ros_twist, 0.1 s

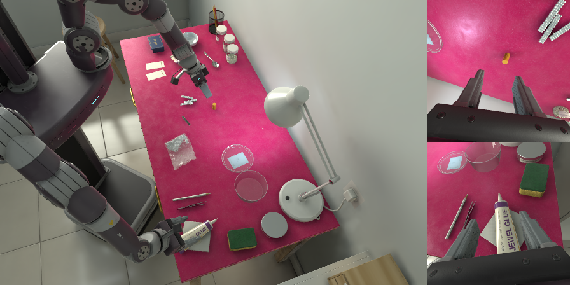R 585 -103 93, 37 66 -65, 87 -50 -1, 70. L 372 431 135, 40 13 -91, -67 71 -19, 50. Camera 756 -338 1113, -21 48 -85, 89 45 3

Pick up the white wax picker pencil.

right_twist: {linear: {x: -0.121, y: -0.145, z: 0.086}, angular: {x: 0.00, y: 0.00, z: 0.00}}
right_gripper: {position: 0.070}
left_twist: {linear: {x: 0.000, y: 0.000, z: 0.000}, angular: {x: 0.00, y: 0.00, z: 0.00}}
left_gripper: {position: 0.050}
